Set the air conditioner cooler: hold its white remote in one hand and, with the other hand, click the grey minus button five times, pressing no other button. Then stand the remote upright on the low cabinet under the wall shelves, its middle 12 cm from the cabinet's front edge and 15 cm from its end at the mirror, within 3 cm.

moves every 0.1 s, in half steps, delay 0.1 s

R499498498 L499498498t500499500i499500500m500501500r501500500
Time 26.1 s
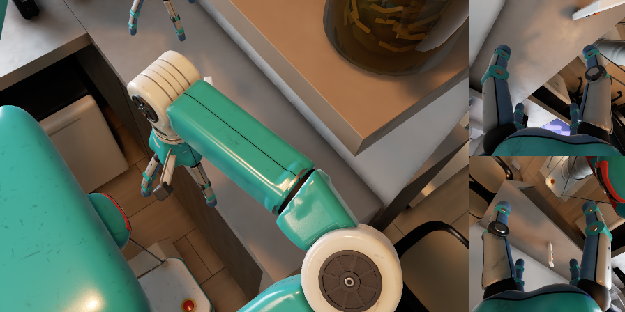C564 R482671326499600500441500581126t500427623i572500623m500572623r428500623e532622274 L464690424500600500558500419126t500573623i573500623m500427623r427500623e392647428

R502502499504504503500 L506502486500506500500t500491500i491500500m500509500r509500500
R509510500508512507500 L520508468500514500500t500488500i488500500m500512500r512500500
R516516501514520511500 L536516446500522500500t500489500i489500500m500511500r511500500
R519520502517526512500 L547522429500528500500t500491500i489500500m500511500r511500500
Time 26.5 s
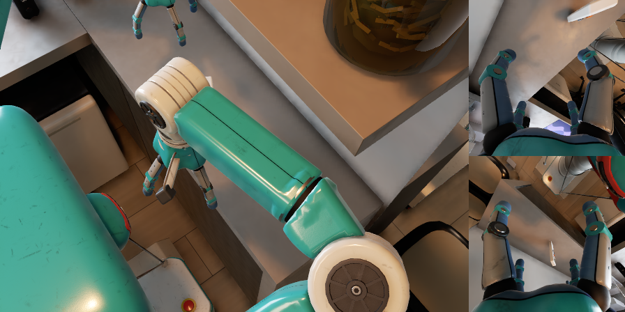C564 R483673327496600504447494584126t500427623i572500623m500572623r428500623e534624272 L467692419500600500552500415113t500563623i563500624m500437624r437500624e394648428

R519522502518526513500 L550524421500532500500t500494500i489500500m500511500r511500500
R519522502518526513500 L550526421500532500500t500495500i489500500m500511500r511500500
R521522501518528513500 L548524427502530499500t500495500i490500500m500510500r510500500
R521522501518528513500 L540520437502526499500t500494500i496500500m500504500r504500500
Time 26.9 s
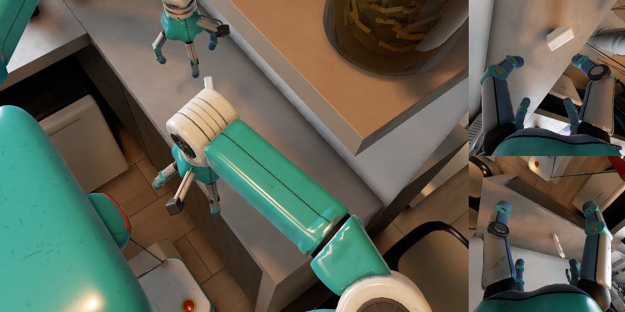C564 R487678328488597519466478591126t500427623i572500623m500572623r428500623e540629263 L478698402500600500530500405093t500555624i551500623m500449623r449500623e408652427

R518522500519526515500 L529514452500520500500t500493500i496500500m500504500r504500500
R516522501518526513500 L521510465499514498500t500499500i499500500m500501500r501500500
R519522502518526513500 L512506476499510498500t500494500i484500498m500516498r516500498
R520522504518526513500 L504502487500506500500t500499500i498500500m500502500r502500500
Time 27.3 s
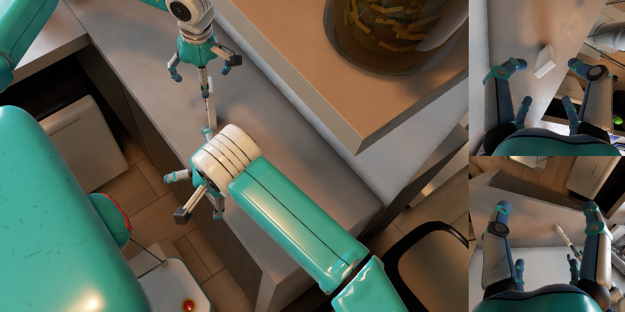C564 R492684329483592535489463592126t500427623i572500623m500572623r428500623e545635254 L485702393500600500516500401084t500550624i547500623m500453623r453500623e419655424

R517520503517524512500 L504498494t500496500
R512516501513520509500e509516469
R506510499508512507500e504508480
R502502499504504503500
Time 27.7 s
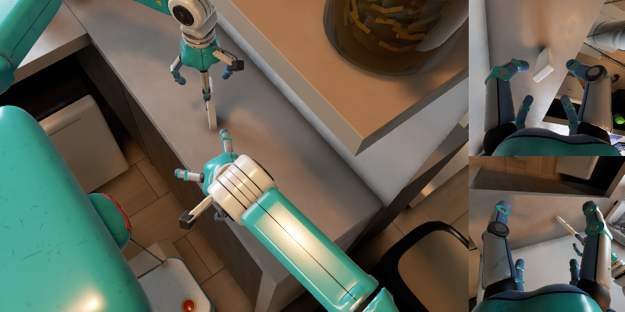C564 R495688330482586548508452588126t500427623i572500623m500572623r428500623e548641246 L486702391500600500515500401077t500546624i545500623m500456623r456500623e421655423

hold
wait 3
R497496499
R497494499 L496494497
hold
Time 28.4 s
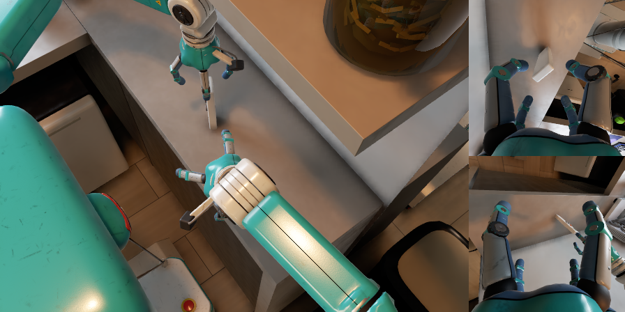C564 R496688330482585549509452587126t500427623i572500623m500572623r428500623e548641245 L485702391500600500515500401077t500546624i545500623m500455623r455500623e421655424

L497496499
hold
hold
R504504498506508504500 L513516503500506500500t500495500i495500500m500505500r505500500
R509512500511516508500 L522536504500510500500
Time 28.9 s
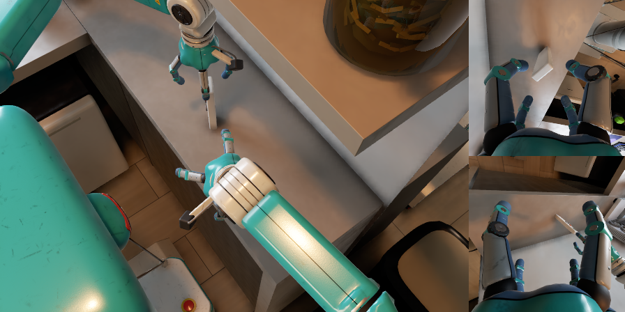C564 R495688330482585549509452587126t500427623i572500623m500572623r428500623e548641245 L485702391500600500515500401077t500546624i545500623m500455623r455500623e420655424

R516520501514522511500 L518546500
R517520503517524512500 L504544500t500495500i495500500m500505500r505500500
R513516503514522511500 L497536499t500495500i495500500m500505500r505500500
R509512500512516510500 L499526498t500494500i495500500m500505500r505500500
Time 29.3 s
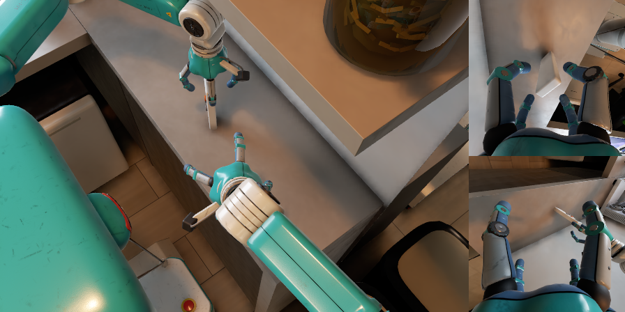C564 R499692331484578560526444579126t500427623i572500623m500572623r428500623e549646239 L489711392500600500510500401068t500541624i540500623m500460624r460500623e423660423

R506506499507510505500 L500512500t500494500i494500500m500506500r506500500
Lt500494500i494500500m500506500r506500500
L497498499t500494500i494500500m500506500r506500500
Lt500494500i494500500m500506500r506500500
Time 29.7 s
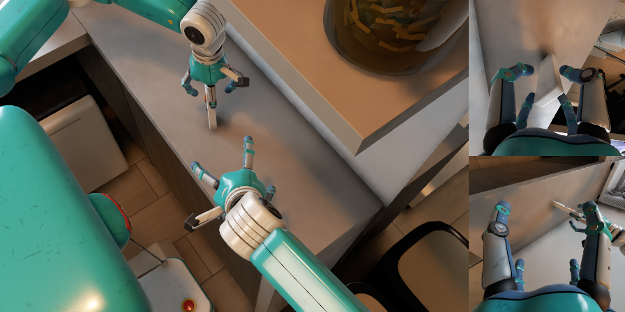C564 R500694331486574566535442573126t500427623i572500623m500572623r428500623e550650237 L489715392500600500510500401054t500534624i534500624m500466624r466500624e423662423

Lt500494500i494500500m500506500r506500500
Lt500494500i494500500m500506500r506500500
Lt500494500i494500500m500501500r506500500
Rt500501500 Lt500499499i494500499m500501499r506500499
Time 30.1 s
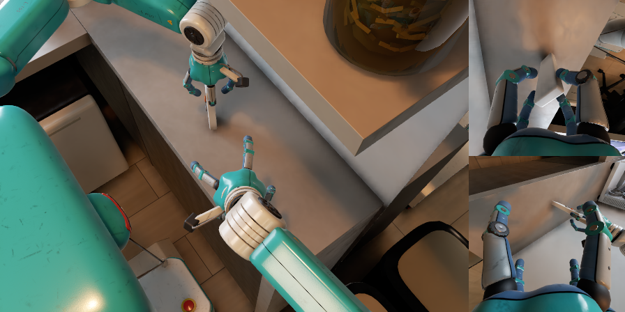C564 R500694331486574565535442574126t500427623i572500623m500572623r428500623e550650237 L489715392500600500510500401043t500528624i528500624m500471624r472500624e423662423

Rt500510504i493500503m500493503r507500503 Li494500500r506500500
Rt500538509i478500507m500478507r522500507 Li494500500r506500500
Rt500564504i458500508m500458508r542500508 Li495500500r505500500
Rt500581486i456500506m500456506r544500506 Li494500500m500501500r506500500
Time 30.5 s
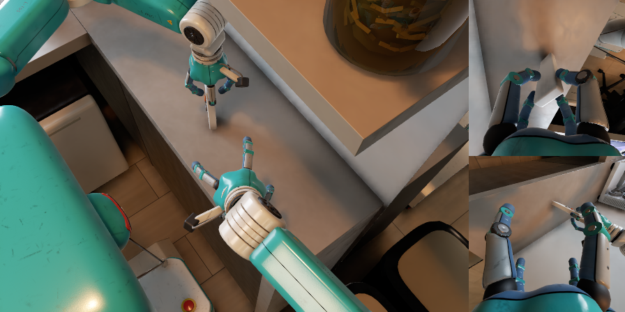C564 R500694331486574565535442574116t500438627i567500626m500567626r433500626e550650237 L489715392500600500510500401044t500528623i521500623m500470623r479500623e423662423

Rt500563480i461500501m500461501r539500501 Li494500500r506500500
Ri477500499m500477499r523500499 Li494500500r506500500
Ri491500499m500491499r509500499 Li494500500r500500499
Rt500503497i496500497m500495497r504500497 Li494500500r499500499
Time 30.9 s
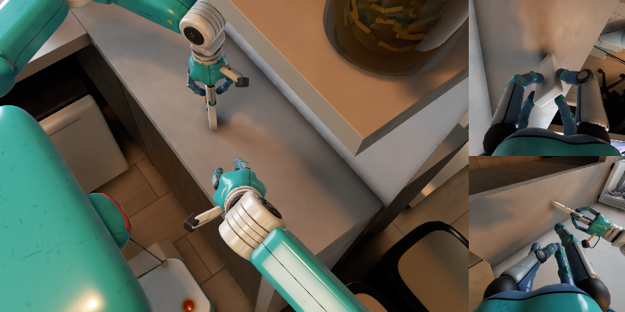C564 R500694331486574565535442574000t500517616i523500631m500523631r477500631e550650237 L489715392500600500510500401044t500528623i515500624m500470624r484500624e423662423

Rt500494504i495500488m500492488r505500488 Li494500499
Rt500487507i496500472m500492472r504500472 Lt500496499i495500497m500506498r508500497
Rt500484508i500500465m500498464r500500465 Lm500507498r510500497
Rt500485507i506500471m500495466r494500471
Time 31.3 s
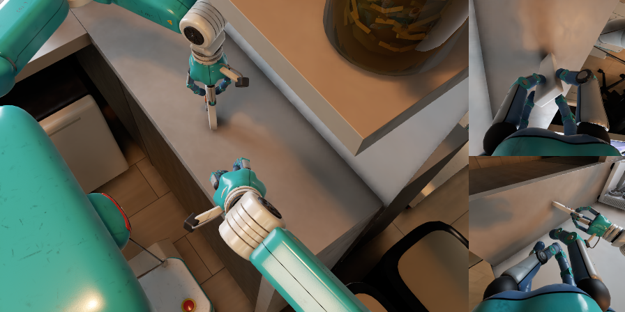C564 R500694331486574565535442574000t500516616i513500620m500521624r487500620e550650237 L489715392500600500510500401044t500527623i511500624m500470624r482500623e423662423

Ri507500484m500497477r493500484
Rt500495502m500503493 Lm499506499r507500498
Ri503500498m500503498r497500498 Lm499506499
Lt500492497i490500495m499511496r512500494
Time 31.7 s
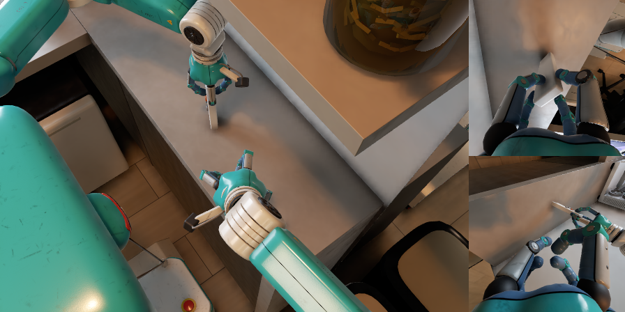C564 R500694331486574565535442574002t500502623i518500592m500517592r482500592e550650237 L489715392500600500510500401042t500527623i512500623m500471623r484500624e423662423

Lt500481491i475500483m499527487r528500482
Lt500471483i464500468m499540474r539500467
Lt500470482i464500466m499541472r540500464
Lt500475487i469500475m499535480r535500473
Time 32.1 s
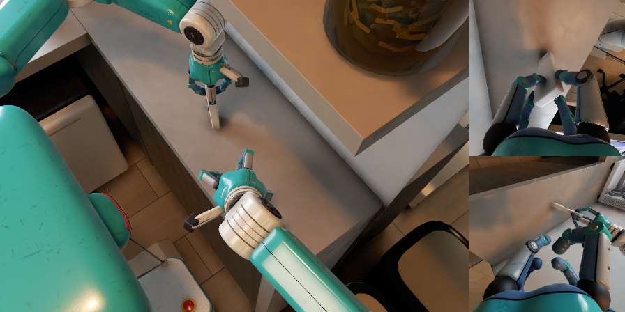C564 R500694331486574565535442574006t500500624i519500591m500519591r481500591e550650237 L489715392500600500510500401040t500526622i511500622m500472623r486500623e423662423

L499494498t500479490i473500480m499530484r530500478
R499500503503502501500 L503478496497492504500m499530484
R501504506504506503500 L505460493494484505500m499531484r531500478
R502508508506508504500 L512462487493476508500i473500481m499531485
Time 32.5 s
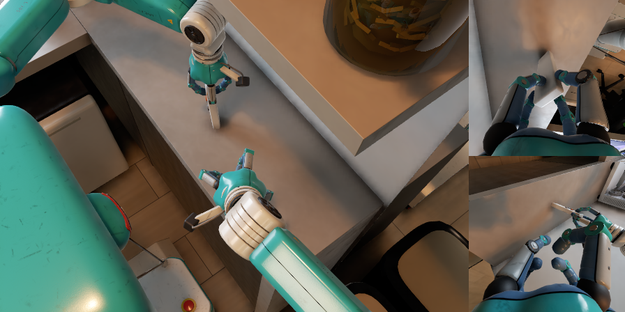C564 R500694331486574566535441573006t500500624i519500591m500519591r481500591e550651237 L489714392499600499513499401039t500525622i511500622m500472622r486500623e423661423

R503510510507510505500 L518472482491470509500t500478489i472500479m499532483r532500476
R504512512507510505500 L518484482489468510500t500475487i469500475m499536479r535500472
R504510512507510505500 L515492486489466510500t500472484i466500470m499539475r538500467
R504512512507512505500 L513496487490466512500t500471483i465500468m499540473r539500465
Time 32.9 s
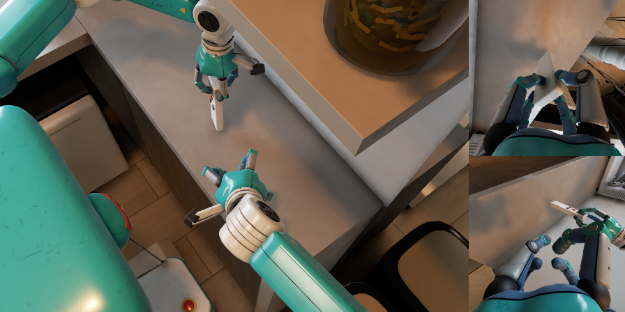C564 R501697334488570570543440567006t500500624i519500591m500519591r481500591e551655238 L492708388493599491534494406039t500525622i511500622m500472623r486500623e429660420

R505512511509512504500 L516496483490468512500m499540473
R505512511509510504500 L520498481489468510500m498540473
R504510512507510505500 L520498481489468510500m498540473
R504510512507512505500 L518498482489468510500m498540474
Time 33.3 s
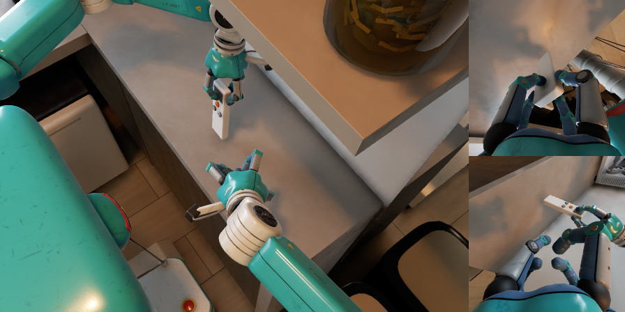C564 R503700337491565575550438560006t500500624i519500591m500519591r481500591e551662238 L496708385488597481557491418039t500525622i510500622m500473622r486500623e433661417

R504512512507512505500 L518496482489466510500i465500469m498540474
R503512510507510505500 L518498482489466510500m498540474
R504512512507510505500 L517498485489468510500m498540473
R502512513507510505500 L518498482489468510500m498540473
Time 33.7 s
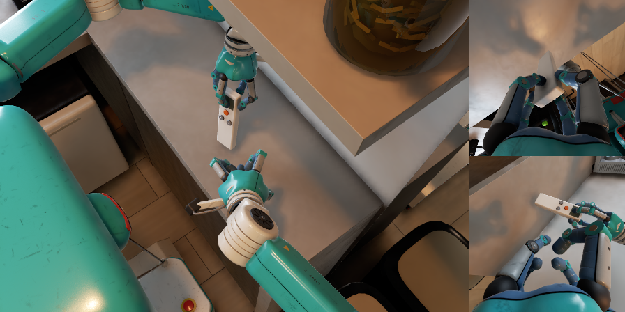C564 R504703340495561579558438552006t500500624i519500591m500519591r481500591e550669239 L501708381487594470577490436039t500525622i510500622m500473622r486500623e437663414

R504510512509512504500e496530504 L518498482489468510500m498540473
R504510512509512504500 L518498482490468512500m498540474
R504512512507510505500 L518498482490466512500m498540474
R504512512507510505500 L518498482489466510500m498540473
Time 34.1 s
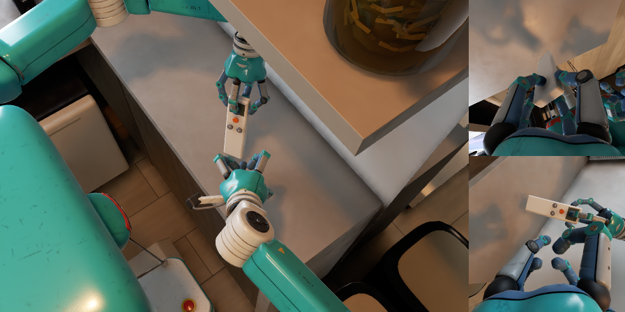C564 R505706343500556583565437543006t500500624i519500591m500519591r481500591e549676241 L505708377488590459591493458039t500525622i510500622m500473622r486500623e440664412

R503512510507512505500 L516498483489468510500m498540473
R503510510507510505500 L514496484489472510500m498540473
R502506508506508504500 L512496485493476508500m498540473
R501504506504506503500 L508498489494482505500m498540473
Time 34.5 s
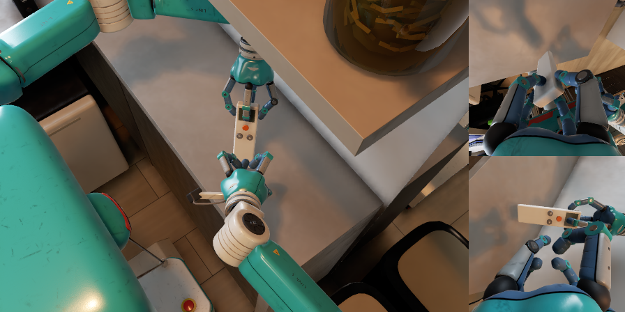C564 R506709346504552586571438534006t500500624i519500591m500519591r481500591e547685242 L510708373492585448599499484039t500525622i510500622m500473622r486500623e442667411

R500504504503504501500 L505498493495486503500m498540473
R499502503503502501500 L503496496496492502500m497540473r539500464
L501496497498496501500m497540473
Lm497540473
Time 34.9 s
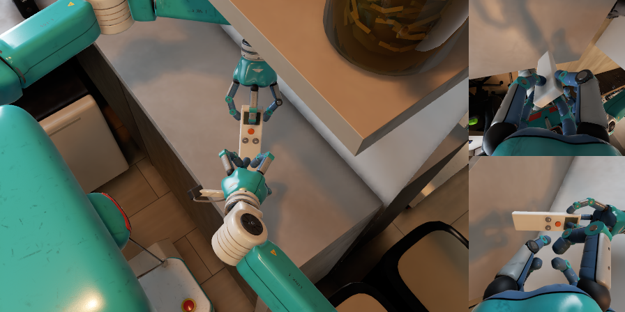C564 R507710347506550586573439530006t500500624i519500591m500519591r481500591e546688242 L511708372495583445600501493039t500525622i510500622m500473622r486500623e442667411

Lm497540473
Lm497540473
Li465500470m497540473
R498498501 Lm497540473
R499506521 L499496498m497540473
R496516542 Lm497540473
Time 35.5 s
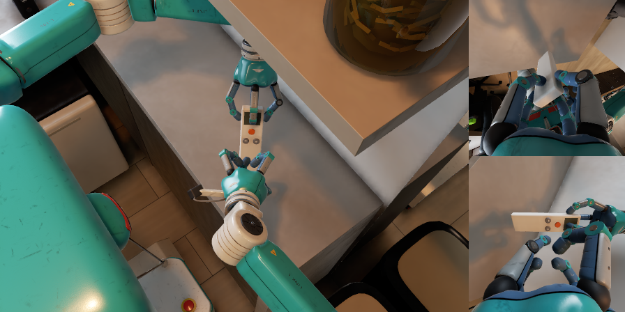C564 R507710347506550586573439530006t500500624i519500591m500519591r481500591e546688242 L511708371495583445600501493039t500525622i510500622m500473622r486500623e442667411

R497520547 Lm497540473
R497518539 Li466500470m497540473
R496512529 Lm497540473
R496508520e496502520 Lm497540474
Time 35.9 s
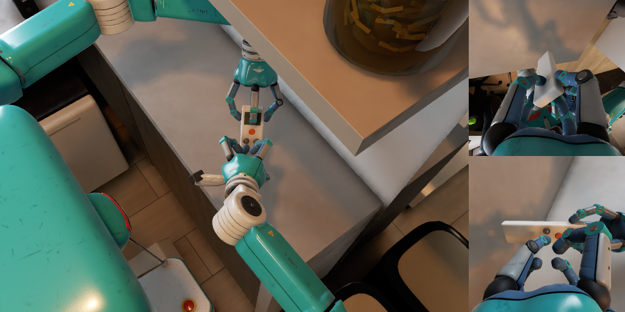C564 R506715357506550586573439530006t500500624i519500591m500519591r481500591e544691250 L511708371495583445600501493039t500525622i510500622m500473622r486500623e442667411

R500508518 Lm497540474e503490501
R498508519 Li466500471m497540474
R497504513 Lm497540473r539500463
L496496497500500500500m497540473
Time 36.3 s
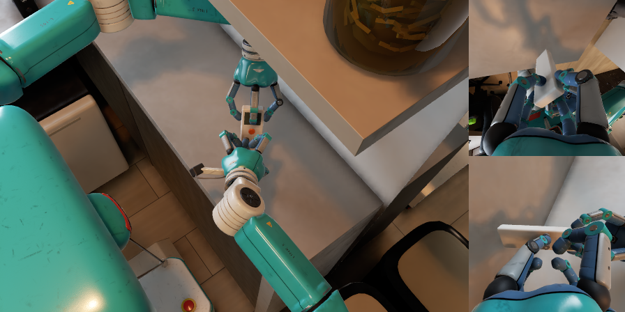C564 R506717361506550586573439530006t500500623i519500591m500519591r481500591e543692254 L511708372495584445600502493039t500525622i510500622m500473622r486500623e442666411

L498496496m497540473
Rt500499500 Lm497540473
Lm497540474
R499498503 Lm497540474
Li466500472m497540474
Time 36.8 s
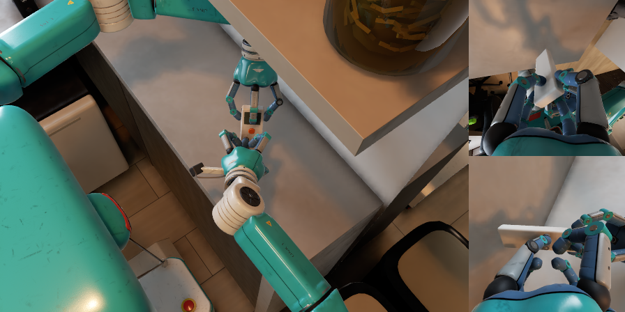C564 R506717361506550586573439530006t500501623i519500591m500519591r481500591e543692254 L511708372495584446600502494039t500525622i510500622m500473622r486500623e442666411

R499498503 Lm497540474
Lm497540474
Lm497540473r540500462
Lm497540473
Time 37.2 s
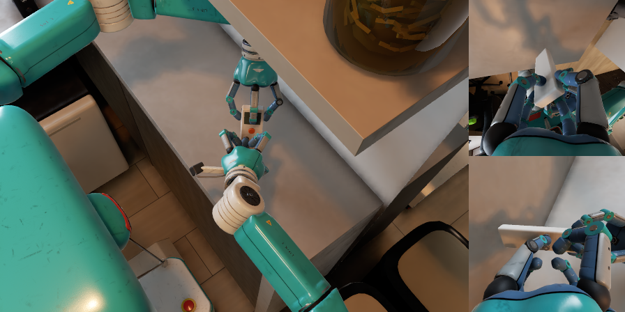C564 R506718362506550586573439530006t500500623i519500591m500519591r481500591e542693255 L511708372495584446600502494039t500525622i511500622m500473622r486500623e442666411

R500496500 Lm496540473
R500492491t500498501 Lm496540473
R500486482 Lm496540474
R499494494 Lm496540474
R500506513t500501500 Li467500473m496540474
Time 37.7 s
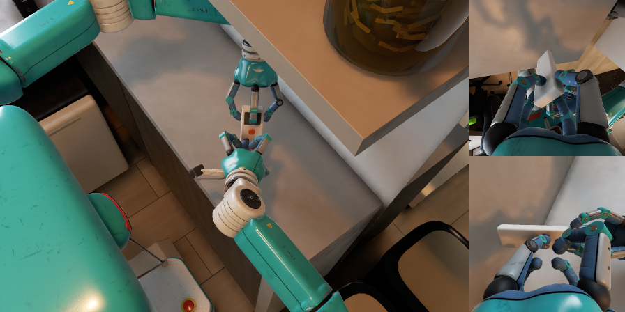C564 R506716360506550587573439530007t500499623i519500591m500519591r481500591e543692253 L511708371495584445600502493039t500525622i511500622m500473622r486500623e442666411

R499508516t500501500 Lm496540474
R498500505 Lm496540474
R499490489 Lm496540474
R499486480 Lm496540473r540500461
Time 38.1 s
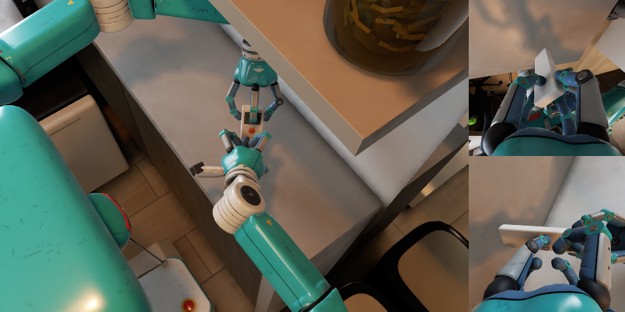C564 R506717362506550586573439531006t500500623i519500591m500519591r481500591e542693255 L511708372495584446600502494039t500525622i511500622m500473622r486500623e442666411

R500494496 Lm496540473
R500506513 Lm496540473
R498506514 Lm496540473
Lm496540473
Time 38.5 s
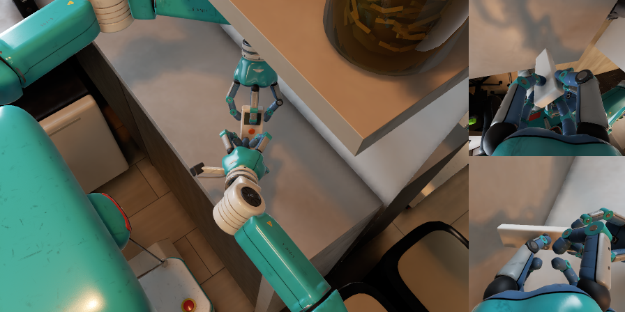C564 R506718362506550586573439530005t500501623i519500591m500519591r481500591e542693254 L511709372495584446600502494039t500525622i511500622m500473622r486500623e442666411

R497492490 Lm496540474
R497486481 Lm496540474
R499494494 Li467500474m496540474
R500506513 Lm496540474
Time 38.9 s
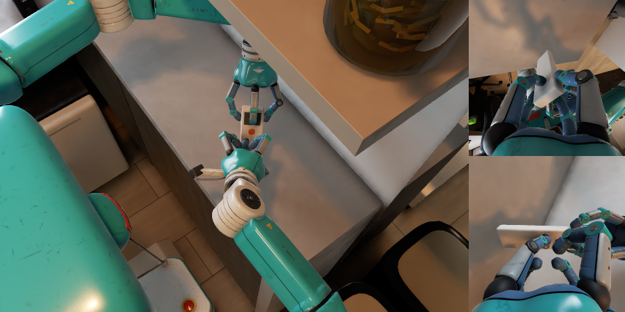C564 R506716360506550587573439530006t500500623i519500591m500519591r481500591e543693253 L511708371495584445600502493039t500525622i511500622m500473622r486500623e442666411

R499506516 Lm496540473
R498500505e501496506 Lm496540474
R499490489 Lm496540474
R499486480 Lm496540473r540500460
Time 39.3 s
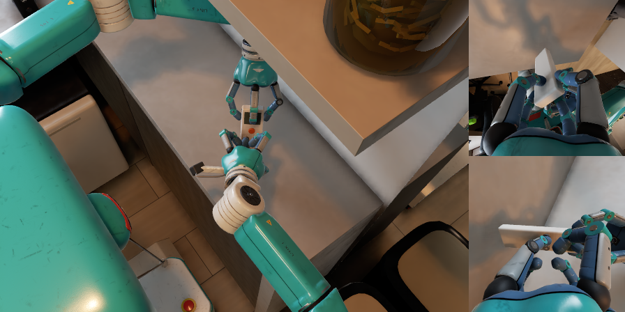C564 R506718362506550586573439530005t500501623i519500591m500519591r481500591e542693255 L511709372495584446600502494039t500525622i511500622m500473622r486500623e442666411

R500494496 Lm496540473
R498504514 Lm496540474r540500462
R498506514 Lm496540474
Lm496540473r540500461
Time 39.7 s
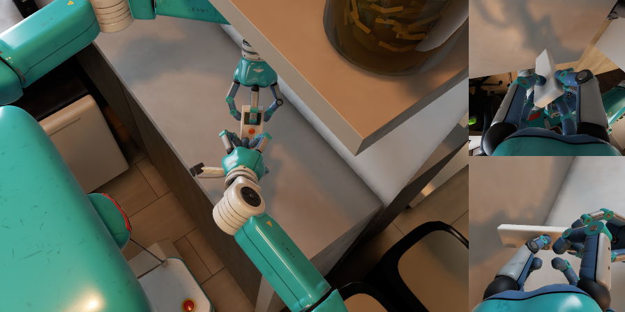C564 R506718362506550586573439530005t500501623i519500591m500519591r481500591e543693254 L511708372495584446600502494039t500525622i511500622m500473622r486500623e442666411

R500492491 Lm496540473
R499484480 Lm496540474
R499488485t500498501 Li468500474m496540473
R498494492t500499500 Lm496540473r539500462
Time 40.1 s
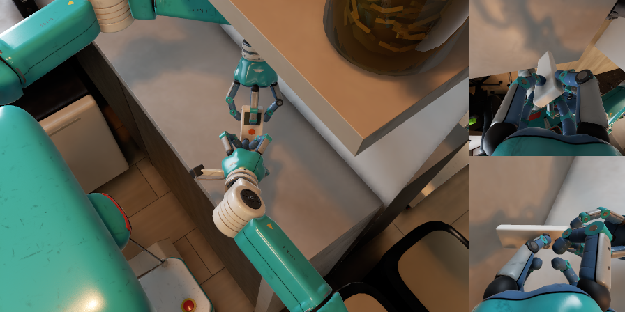C564 R506716359506550587573439530006t500500623i519500591m500519591r481500591e543692253 L511708371495584445600502493039t500525622i511500622m500473622r486500623e442666411

Lm496540473
Lm496540473
R498496496t500501500 L499496498m496540474r540500462
R496482475 L504496489504500500500m496540474
R496468448 L509496478511500499500m496540474
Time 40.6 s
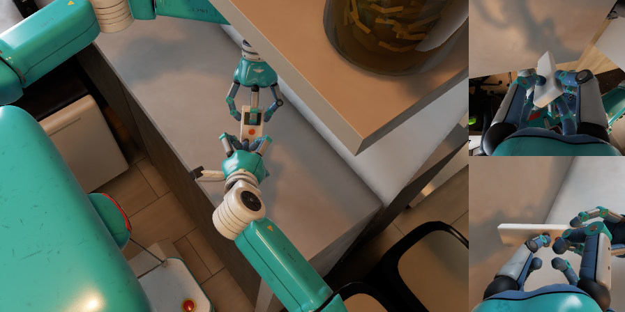C564 R506715358506550586573439530006t500500623i519500591m500519591r481500591e543692252 L511708371495584446600502494039t500525622i511500622m500473622r486500623e442666411

R513466428e519468435 L515494463517502498500m496540473
R533470423e520456414 L519494457521502498500m496540473
R548476427e514454403 L521494453523502497500i468500475m496540474
R557484431e504452402 L521494453523502497500m496540474
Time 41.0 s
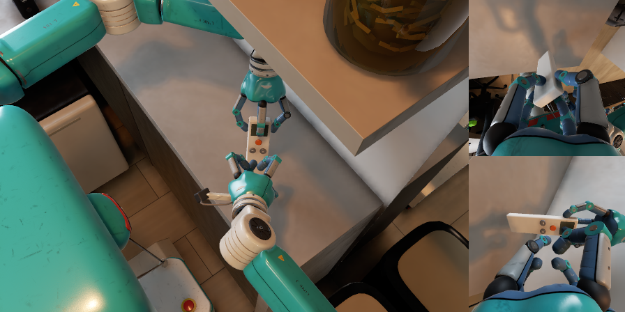C564 R511709343506550586573439530006t500500623i519500591m500519591r481500591e547686239 L515708364495590458600502493039t500525622i511500622m500473622r486500623e447663406

R563486435e497446401 L520494454523502497500m496540474
R565488434e489442403 L520496454523502497500m496540474
R565488434e482436411 L521496453524502499500m496540474
R563488435 L522494455524502499500t499471482m495540473
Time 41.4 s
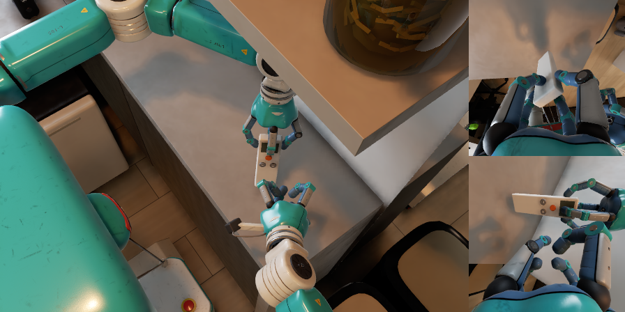C564 R525707328506550587573439530006t500500623i519500591m500519591r481500591e547674217 L520708354496597475600502491039t500525622i511500622m500473622r486500623e454657398

R563488435 L517494458521502498500t499471482m495540473
R563488435 L515498463521500496500m495540473
R560488436 L512506471517500498500m495540473
R555488441498500501500 L509512478509502500500t499471483m495540473
